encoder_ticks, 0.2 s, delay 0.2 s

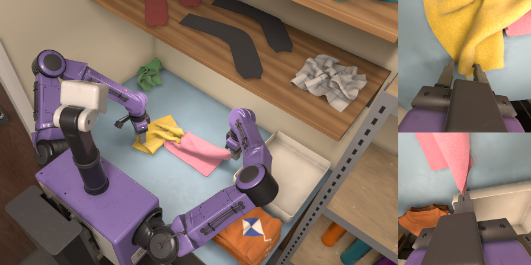R joints 127 29 46 89 -32 -84 -21, 548 -176 116, 0 -2 -100, 100 -5 0, 2. L joints 142 38 23 121 -47 -59 39, 430 233 34, 0 1 -100, -44 -90 0, 48. Torso joints 641. Base. Camera -197 -507 1189, 53 37 -76, 61 -79 4
3498,2376,2573,3066,1684,1087,1814,2,3666,2482,2312,3421,1508,1371,2487,48,641,0,0,2048

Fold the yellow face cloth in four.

3498,2377,2573,3066,1684,1087,1814,2,3647,2474,2307,3419,1487,1396,2491,48,641,0,0,2048
